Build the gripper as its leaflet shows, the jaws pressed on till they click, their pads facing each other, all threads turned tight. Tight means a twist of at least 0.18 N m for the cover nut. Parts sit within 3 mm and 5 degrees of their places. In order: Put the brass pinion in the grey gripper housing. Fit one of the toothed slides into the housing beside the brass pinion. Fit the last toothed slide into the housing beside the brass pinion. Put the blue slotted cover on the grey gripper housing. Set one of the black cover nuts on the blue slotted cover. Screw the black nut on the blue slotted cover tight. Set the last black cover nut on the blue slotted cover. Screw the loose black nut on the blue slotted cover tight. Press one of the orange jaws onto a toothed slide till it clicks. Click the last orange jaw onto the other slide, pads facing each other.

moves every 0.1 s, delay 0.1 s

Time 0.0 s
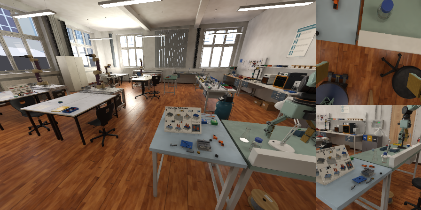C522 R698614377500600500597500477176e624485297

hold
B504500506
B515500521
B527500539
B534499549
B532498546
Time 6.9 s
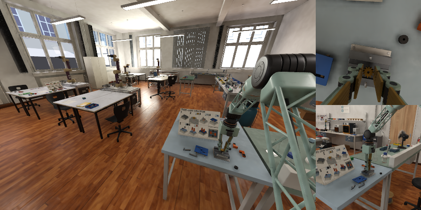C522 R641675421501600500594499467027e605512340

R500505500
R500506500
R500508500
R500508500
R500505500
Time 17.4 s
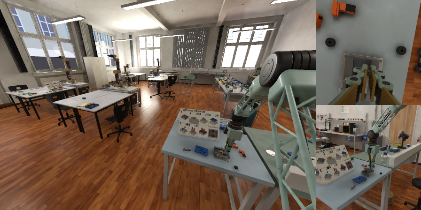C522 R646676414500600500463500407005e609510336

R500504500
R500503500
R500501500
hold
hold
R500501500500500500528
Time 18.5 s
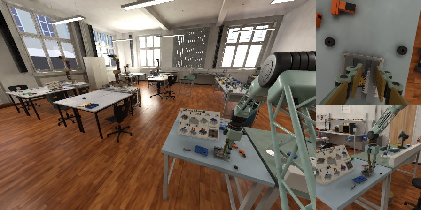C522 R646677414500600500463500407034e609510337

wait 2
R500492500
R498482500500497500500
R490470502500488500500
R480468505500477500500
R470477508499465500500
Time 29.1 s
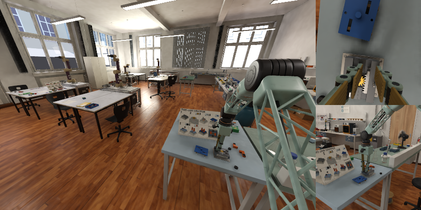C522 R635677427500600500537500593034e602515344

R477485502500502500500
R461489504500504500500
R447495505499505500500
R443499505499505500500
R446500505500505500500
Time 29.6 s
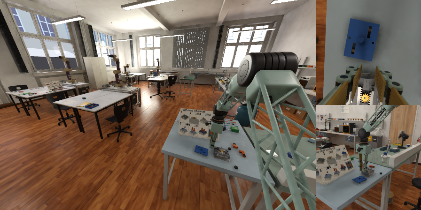C522 R618672429501600500542500591034e593510343

R452500504500504501500
R469502502500503501500
R486505502
R497509500
R499510500
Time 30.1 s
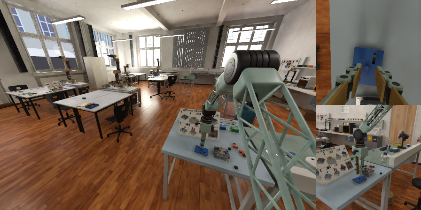C522 R600673431502600500547499588034e581509345

R500507500
R500502500500500501500
hold
hold
R501497497
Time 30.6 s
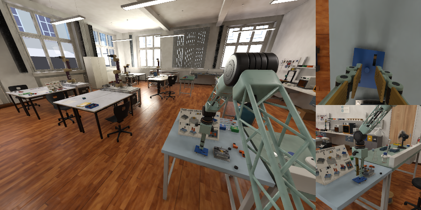C522 R600676431500600500547500588034e582510346

R502496495
R501506496
R500519499
R500523501
R500515500
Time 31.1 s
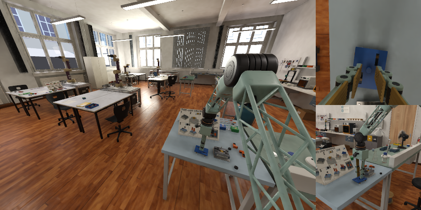C522 R601680429500600500547500588034e582511347

R500507500
hold
hold
hold
R500500500500500500466
hold
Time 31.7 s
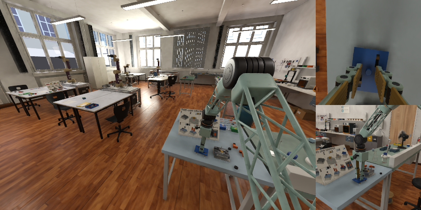C522 R601682429500600500547500588034e583513349

hold
hold
hold
hold
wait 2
R501493500
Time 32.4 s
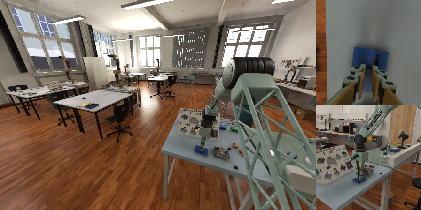C522 R601683429500600500547500588014e583513349

R504485499
R514472496500499500500
R527465494500498500500
R542465491499496501500
R552473489499495501500
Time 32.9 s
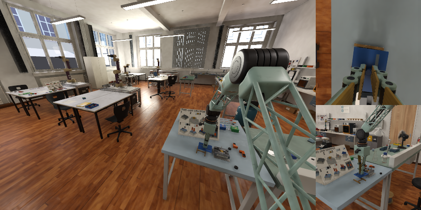C522 R609670428500600501545499589014e585507343

R557486488499495500500
R557494487500496499500
R550500489500496499500
R540502491500496499500
R524503495
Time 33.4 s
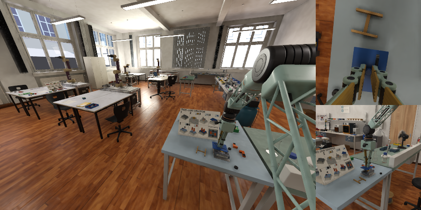C522 R636665421498600500538500593014e601506337

R510507498
R501509499
R500510500
R500506500
R500503500
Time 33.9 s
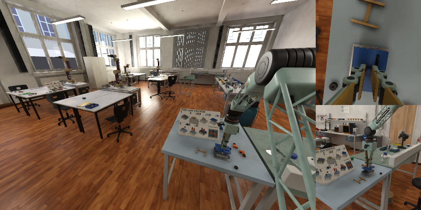C522 R641668420500600500536500593014e605508337

hold
hold
R500501500
R500502500
R500504500
R499504500
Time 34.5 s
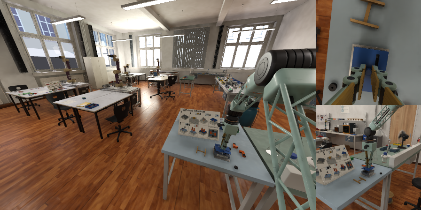C522 R641669420500600500536500593014e605509337

R500504500
R500504500
hold
R500501500
hold
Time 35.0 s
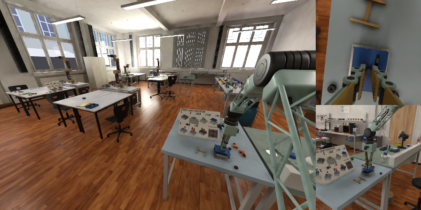C522 R641672420499600500536500593014e605510338

hold
R500503500
R500507500
R500508500
R500507500
R500505500
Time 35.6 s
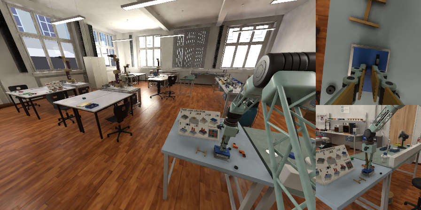C522 R641674420499600500536500593014e606511339

R500505500
hold
hold
R500501500500500500519
hold
hold
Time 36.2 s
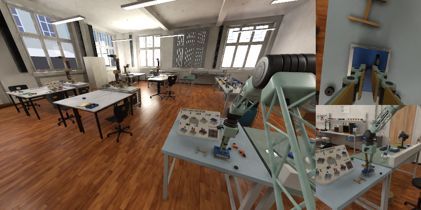C522 R641675421500600500536500593014e606512340

hold
hold
hold
hold
hold
R500492500
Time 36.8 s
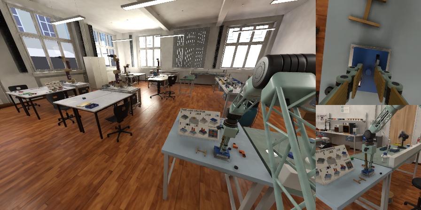C522 R641675421500600500536500593033e606512340

R502482501500498500500
R511470505500490500500
R522467511500481500500
R532477517499473500500
R538491520499466500500
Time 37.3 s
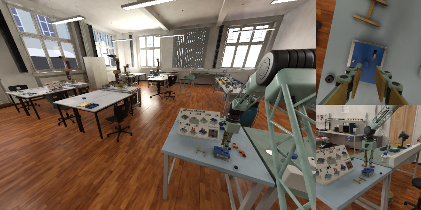C522 R645665423500600500523500597034e607509337

R543501522500463500500
R543503521501463500500
R536509519501469499500
R527518515501476499500
R515530509502486499500
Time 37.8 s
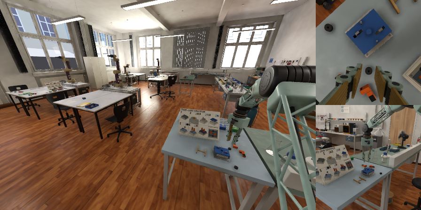C522 R667665434499600498459501591034e620525344

R506537503
R501531501
R500518500
R500506500
hold
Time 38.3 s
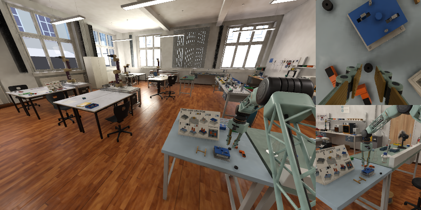C522 R669678435499600500451500587034e622531347

R500500500500500499500
hold
hold
R500508500
R500516501
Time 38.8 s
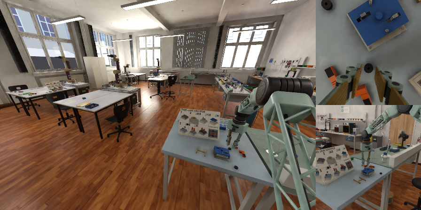C522 R669678435500600500451500587034e622532347

R500519501
R499514500
R499507499
R500503500
hold
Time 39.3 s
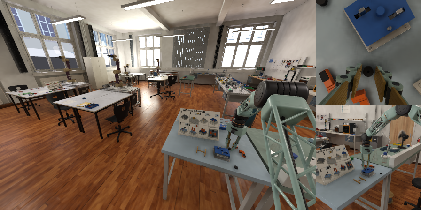C522 R669685435500600500451500587034e623535349

hold
R500500500500500500466
hold
hold
hold
hold
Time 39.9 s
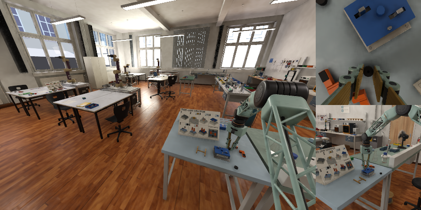C522 R669685435500600500451500587024e623535349

hold
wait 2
R499494500
R497486499500499500500
R487473496500494500500
R475466493500487500500
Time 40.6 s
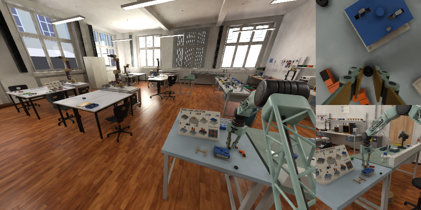C522 R668681435500600500450500587024e621530347

R460461490499481500500
R452464488498477500500
R455476488498477501500
R464488490498481502500
R479500494498489502500
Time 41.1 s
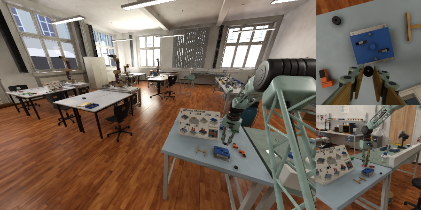C522 R648665430502600501422501563024e606512340

R491507497498496502500
R499511499
R500511500
R500506500
hold
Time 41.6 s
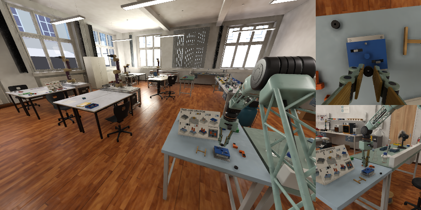C522 R644668428500600499419500558024e606514342

hold
hold
R500501500
R500503500
R500505500
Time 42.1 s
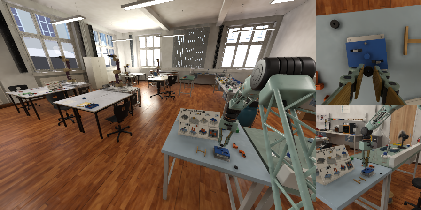C522 R644669428500600499419500558024e606514342

R500506500
R500506500
R500506500
R500507500
R500506500
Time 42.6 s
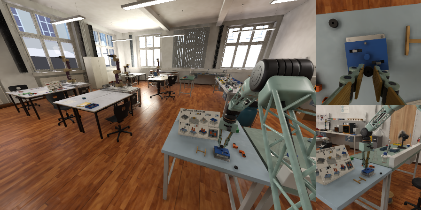C522 R644671428500600499419500558024e607515343

hold
R500501501
hold
hold
R500501500501517500500
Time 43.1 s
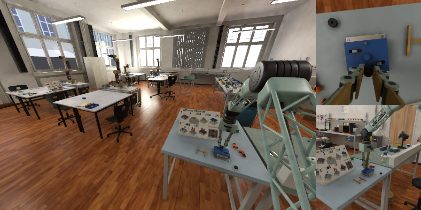C522 R644673428500600499419500558023e607516343

R500501501501534500500
R500501501500542500500
R500501501500542500500
R500501501500543500500
R501501500500543500500
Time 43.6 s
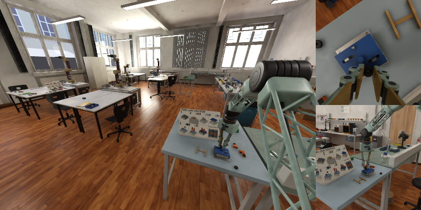C522 R644673429500600500461500592023e607516343

R500501500500542499500
R500501500501542499500
R500501500500542500500
R501501500500543500500
R501501500500542500500
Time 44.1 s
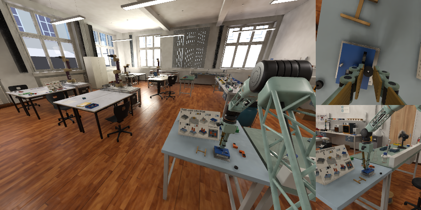C522 R644673429500600499538501593023e607516343

R501501500500542500500
R501501500500542500500
R500501499500542500500
R500501499500543500500
R500501499500542500500
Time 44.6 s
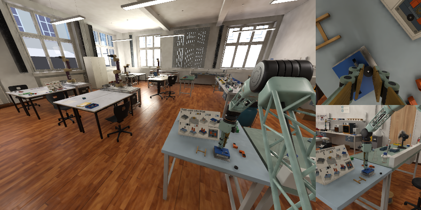C522 R644673429499600500592500539023e607516343

R500501499500541500500
R500501499500541500500
R500501499500541500500
R500500499500541500500
R500500499500540500500
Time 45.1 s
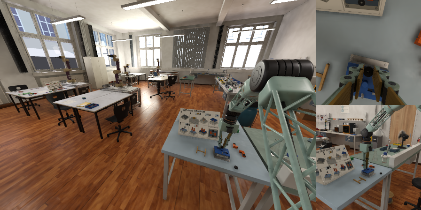C522 R644673429500600501593500464023e607516343

R500499499500540500500
R500499499500541500500
R500498499500535500500
R500498499500519500500
hold
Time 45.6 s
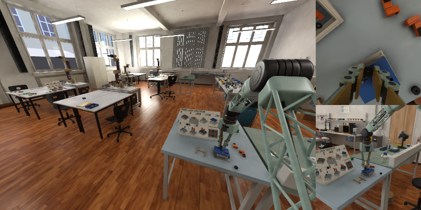C522 R644673429500600501546500411023e607515342

hold
R500498499500500500510
R500498499500500500508
hold
hold
hold
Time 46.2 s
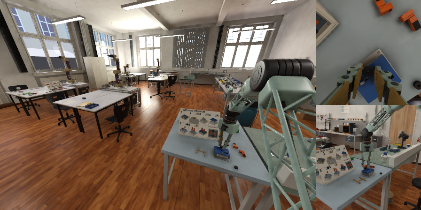C522 R644672428500600501541500409031e607515342

R499497500
R499494500
R500494500
hold
hold
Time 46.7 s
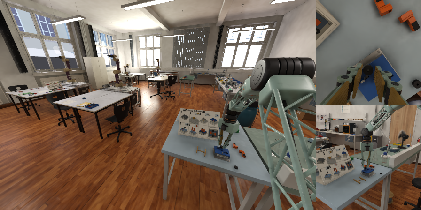C522 R644671428500600501541501409031e606514342

hold
R495500504499486500469
R491500507499472500500
R488501509500466500500
R489501508500465500500
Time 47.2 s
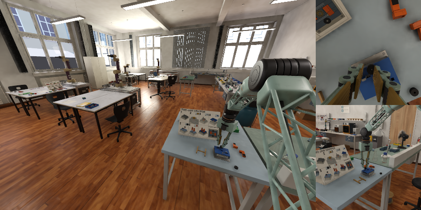C522 R642671430500600500563500423020e606515343

R488501508500465500500
R489502508500468500500
R497507502500480500500
R505513499
R511510504
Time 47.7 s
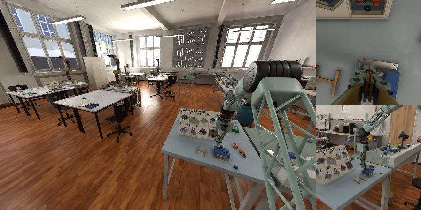C522 R638673433501600500593499463000e603517345

R514503511
R518499506
R522500497
R524500489
R521500485
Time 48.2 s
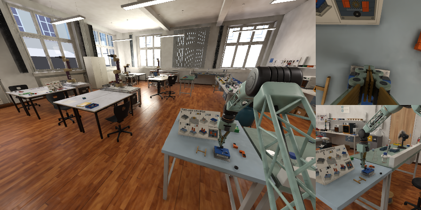C522 R647674435500600500593500463000e609521346

R511500481
R498500477
R491499478
R492498482
R495492494
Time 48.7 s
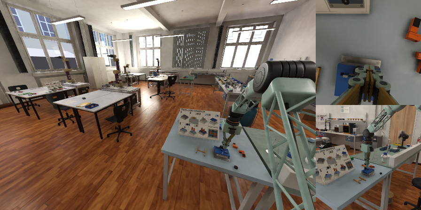C522 R649674426501600501593500463000e610517342

R493489505
R476491520
R462498527
R472508519
R495513505
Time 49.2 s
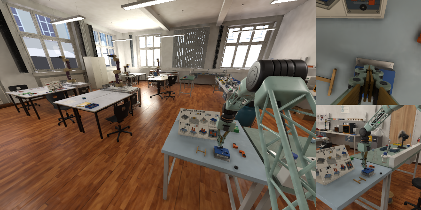C522 R638672433501600499593499463000e603517345

R511510503
R514503510
R518499506
R523500497
R525500489
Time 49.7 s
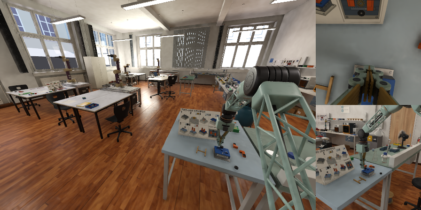C522 R644674436500600500593500463000e606521347

R522500485
R511500481
R499500476
R492500477
R492498483
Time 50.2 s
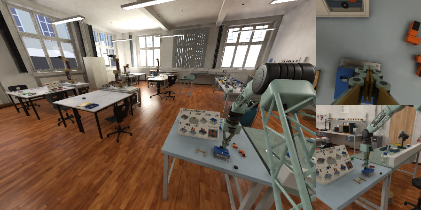C522 R650675428500600501593500463000e611518343

R495493494
R493489505
R476491520
R462498527
R472508518
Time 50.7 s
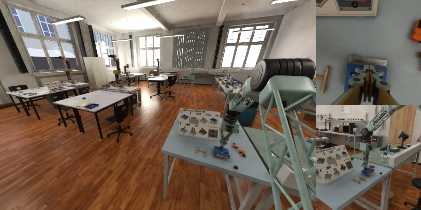C522 R642671430500600500593500463000e607515342

R494513504
R511510503
R515503510
R518500507
R523500497
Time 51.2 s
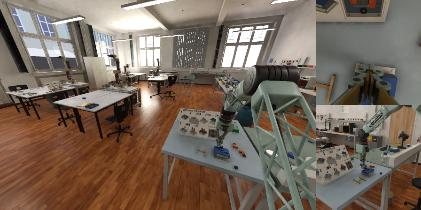C522 R642675436500600500593500463000e606521347

R525500489
R522500485
R511500480
R499500476
R492500477
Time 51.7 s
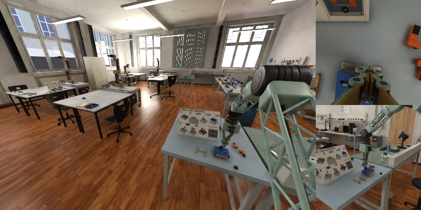C522 R650675430500600501593500463000e611520344

R493499482
R498500489
R504501496
R509501511
R509500521
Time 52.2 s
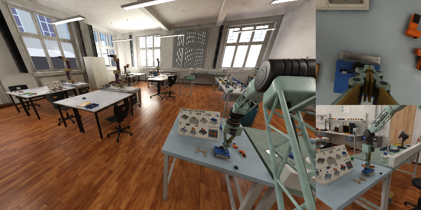C522 R650675425501600501593500463000e610515341

R503501517
R495501503
R490500487
R488500480
R490499484
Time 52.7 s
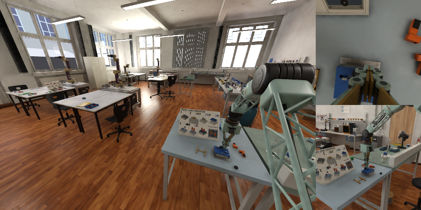C522 R649675427501600500593499463000e610518343

hold
hold
hold
hold
R502499500
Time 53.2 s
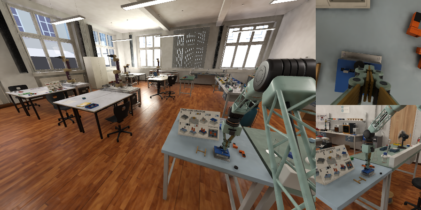C522 R648675424501600500593499462000e609515341

R506499502
R510500513
R510501522
R503502516
R495500503
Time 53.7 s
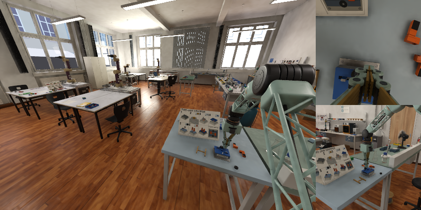C522 R652675429500600499593500463000e611519343

R490499487
R489499480
R490499484
hold
hold
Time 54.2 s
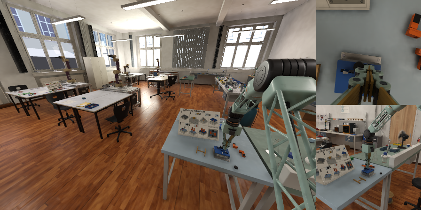C522 R648675424501600501593499462000e609515341

hold
R501501499
R505501501
R509501511
R510500521
